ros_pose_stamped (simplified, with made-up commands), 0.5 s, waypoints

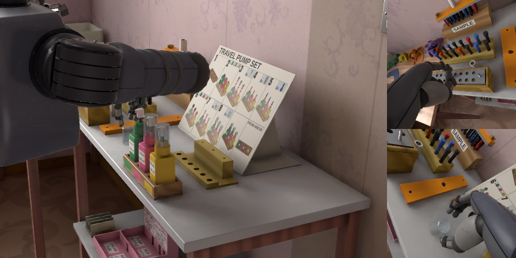R 477 220 895, 0 0 -100, 95 30 1, 44, tips 15 17 124, 24 76 126, 6 76 126, -10 40 66, -21 40 59. L 440 471 1023, -1 0 -100, -97 -25 1, 0, tips 33 -78 95, 29 -110 121, 5 -41 64, -10 -38 59, -22 -37 55. Base. Camera -430 -1013 1413, 65 68 -34, 73 -68 1
right_pose: {position: {x: 0.4775, y: 0.2203, z: 0.8950}, orientation: {x: 0.590, y: 0.808, z: 0.003, w: 0.001}}
right_gripper: {position: 0.0442}
right_thumb: {thumb_x: 0.0145, thumb_y: 0.0169, thumb_z: 0.1243}
right_index: {index_x: 0.0240, index_y: 0.0759, index_z: 0.1257}
right_middle: {middle_x: 0.0059, middle_y: 0.0762, middle_z: 0.1255}
right_ring: {ring_x: -0.0100, ring_y: 0.0404, ring_z: 0.0659}
right_little: {little_x: -0.0213, little_y: 0.0395, little_z: 0.0590}
left_pose: {position: {x: 0.4403, y: 0.4709, z: 1.0226}, orientation: {x: 0.792, y: -0.610, z: -0.001, w: 0.003}}
left_gripper: {position: 0.0000}
left_thumb: {thumb_x: 0.0325, thumb_y: -0.0778, thumb_z: 0.0949}
left_index: {index_x: 0.0286, index_y: -0.1100, index_z: 0.1214}
left_middle: {middle_x: 0.0050, middle_y: -0.0405, middle_z: 0.0637}
left_ring: {ring_x: -0.0095, ring_y: -0.0381, ring_z: 0.0589}
left_little: {little_x: -0.0220, little_y: -0.0375, little_z: 0.0548}
base: {forward: 0.0000, left: 0.0000, turn_left: 0.000}

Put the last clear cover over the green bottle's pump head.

right_pose: {position: {x: 0.4771, y: 0.2190, z: 0.8649}, orientation: {x: 0.586, y: 0.810, z: 0.008, w: 0.005}}
right_gripper: {position: 0.0436}
right_thumb: {thumb_x: 0.0147, thumb_y: 0.0177, thumb_z: 0.1243}
right_middle: {middle_x: 0.0058, middle_y: 0.0762, middle_z: 0.1256}
right_ring: {ring_x: -0.0100, ring_y: 0.0404, ring_z: 0.0661}
right_little: {little_x: -0.0217, little_y: 0.0395, little_z: 0.0583}
left_pose: {position: {x: 0.4402, y: 0.4711, z: 1.0228}, orientation: {x: 0.792, y: -0.610, z: -0.001, w: 0.003}}
left_thumb: {thumb_x: 0.0331, thumb_y: -0.0785, thumb_z: 0.0947}
left_index: {index_x: 0.0286, index_y: -0.1097, index_z: 0.1213}
left_middle: {middle_x: 0.0050, middle_y: -0.0405, middle_z: 0.0636}
left_ring: {ring_x: -0.0096, ring_y: -0.0376, ring_z: 0.0590}
left_little: {little_x: -0.0217, little_y: -0.0377, little_z: 0.0552}
base: {forward: -0.0002, left: 0.0000, turn_left: 0.000}
